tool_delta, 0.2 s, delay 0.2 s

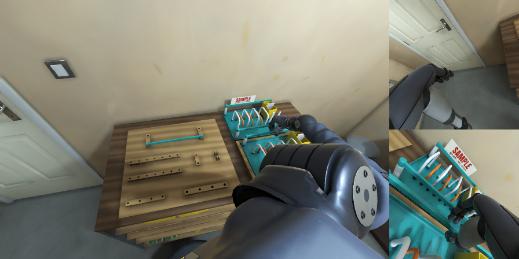R 423 642 550, 12 99 11, -22 -8 97, 20, tips 15 29 125, 24 64 125, 7 64 126, -10 40 66, -22 39 59. L -464 329 -31, 0 100 0, 66 0 -75, 96, tips 15 12 123, 21 -106 124, 4 -106 125, -13 -107 122, -28 -104 102. Base. Head -41 49. Camera 759, 0 75 66, 100 0 0

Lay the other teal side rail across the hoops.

R507505469500500500501t500500500i500501500m500500500r500500500l500500500 L500500500 B500500500
